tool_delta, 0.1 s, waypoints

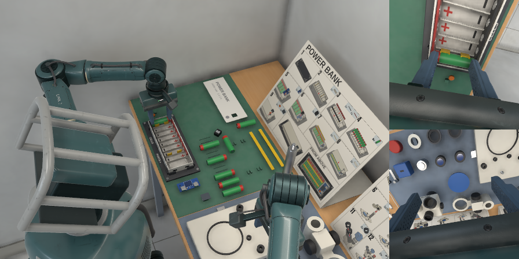R 153 855 415, 0 100 0, -36 0 93, 110. L -123 1078 981, 0 100 1, -93 0 -36, 49. Base. Camera 1125, -1 76 65, 100 1 0

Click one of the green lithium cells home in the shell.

L500501510500500500500 B500499499
